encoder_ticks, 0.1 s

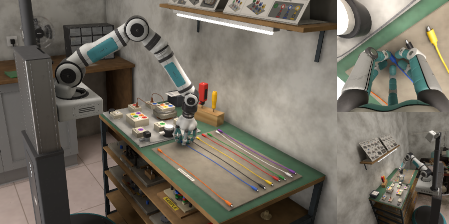R joints 27 50 97 14 39 48, 547 -206 26, -1 18 -98, 6 -98 -18, 27, tips 0 -21 146, 20 -6 147, 13 17 146, -13 18 146, -21 -7 146. Torso joints 750. Base. Camera -353 -1459 817, 50 78 -38, 85 -53 2
2357,2621,3149,2208,2492,2596,27,0,-21,146,20,-6,147,13,17,146,-13,18,146,-21,-7,146,750,0,0,2048

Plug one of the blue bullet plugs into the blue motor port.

2354,2621,3152,2208,2488,2598,27,0,-22,146,20,-7,147,13,17,146,-13,18,146,-21,-6,146,750,0,0,2048
